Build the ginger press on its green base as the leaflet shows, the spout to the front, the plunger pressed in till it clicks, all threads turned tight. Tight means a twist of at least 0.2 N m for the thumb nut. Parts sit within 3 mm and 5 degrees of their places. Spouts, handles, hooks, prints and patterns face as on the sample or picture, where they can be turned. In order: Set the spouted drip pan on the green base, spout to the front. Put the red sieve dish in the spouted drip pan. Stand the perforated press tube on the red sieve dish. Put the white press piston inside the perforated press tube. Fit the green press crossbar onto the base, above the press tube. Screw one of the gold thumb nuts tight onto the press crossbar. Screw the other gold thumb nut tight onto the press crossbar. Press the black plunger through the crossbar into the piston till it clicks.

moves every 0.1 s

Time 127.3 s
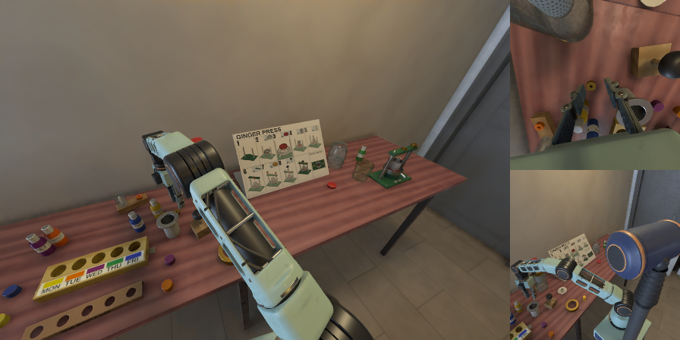C537 R418645389501600499573499432046e473553324

R487517500
R495512500
R499507501
hold
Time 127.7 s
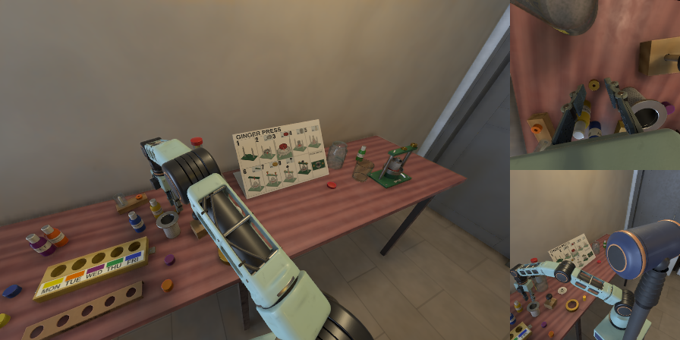C537 R415650390500600500573500432046e470558325

hold
hold
hold
R497505499
R494511498
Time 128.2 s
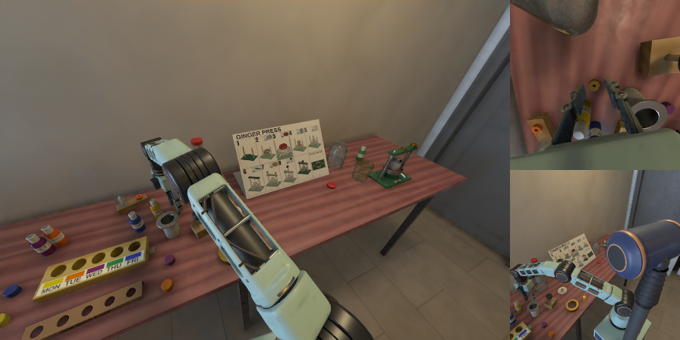C537 R415650390500600500573500432046e470558325

R494517498
R496518499
R499515500
R500509500
